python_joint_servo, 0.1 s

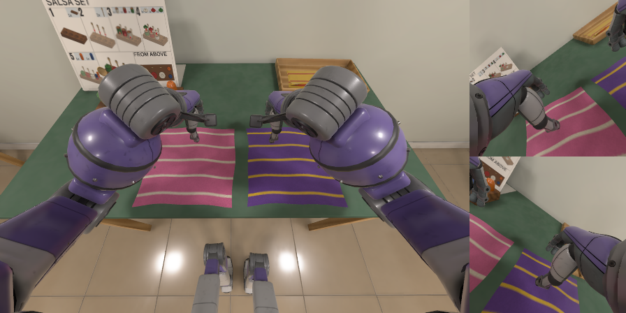R joints 62 30 -40 139 17 -112 53, 443 -100 128, 10 0 -99, 99 -1 10, 63, tips 15 8 124, 21 86 125, 4 86 125, -12 86 122. L joints 59 26 -36 139 15 -112 48, 445 100 129, 11 -1 -99, -99 0 -11, 63, tips 15 -8 124, 21 -86 126, 4 -86 125, -12 -86 121. Torso joints 410. Base. Head 0 60. Camera 160 -1 453, 50 0 -87, 0 -100 0
right.servo_j([1.086, 0.516, -0.706, 2.432, 0.297, -1.954, 0.932])
right.gripper.move(0.063)
right.move_thumb(0.015, 0.008, 0.124)
right.move_index(0.021, 0.086, 0.125)
right.move_middle(0.004, 0.086, 0.125)
right.move_ring(-0.012, 0.086, 0.122)
left.servo_j([1.027, 0.462, -0.625, 2.429, 0.259, -1.960, 0.832])
left.gripper.move(0.063)
left.move_thumb(0.015, -0.008, 0.124)
left.move_index(0.021, -0.086, 0.126)
left.move_middle(0.004, -0.086, 0.125)
left.move_ring(-0.012, -0.086, 0.121)
torso.move(0.410)
base.move(0.000, 0.000, 0.000)
head.move(0.000, 1.048)

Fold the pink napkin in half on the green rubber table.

right.servo_j([1.083, 0.521, -0.700, 2.431, 0.301, -1.948, 0.931])
left.servo_j([1.031, 0.457, -0.631, 2.425, 0.255, -1.962, 0.833])
base.move(-0.010, 0.032, 0.000)
